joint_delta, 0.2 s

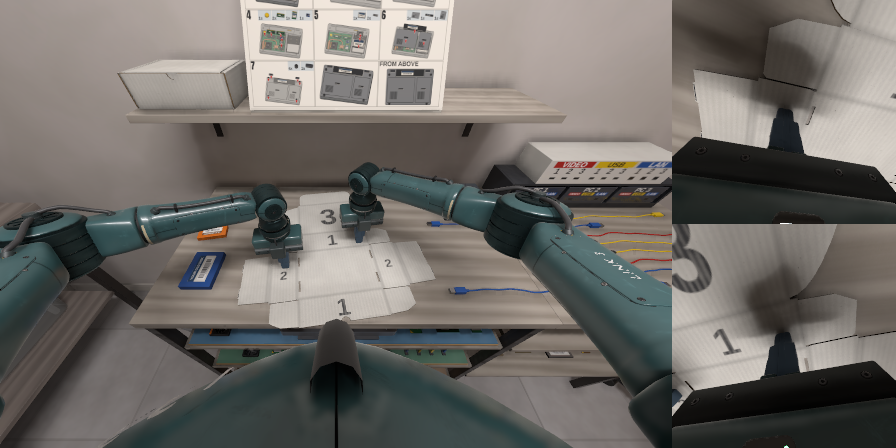R joints 74 13 -90 62 77 -80 42, 552 -67 815, 1 0 -100, 13 -99 1, 0. L joints 72 34 -90 94 74 -81 69, 462 137 815, -1 0 -100, 14 -99 0, 0. Torso joints 384. Base. Head 0 45. Camera 108 0 1314, 71 0 -70, 0 -100 0

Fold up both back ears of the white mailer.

R490531501548494497572500 L500486496470502507430501 T499 B500500500 E500500
